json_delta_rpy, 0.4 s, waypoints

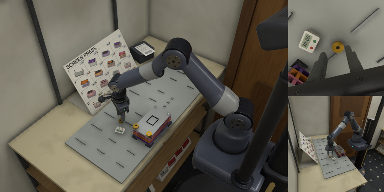R 569 160 62, 0 0 -100, 89 -45 0, 38. Base. Camera -94 852 1153, 42 -57 -71, -80 -60 -1

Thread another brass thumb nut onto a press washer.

{"arm": {"position": {"x": 4.4, "y": -0.8, "z": -3.1}, "rotation": {"roll": -0.1, "pitch": -0.2, "yaw": 5.3}}, "base": {"forward": 0.2, "left": -0.1, "turn_left": 0.0}}
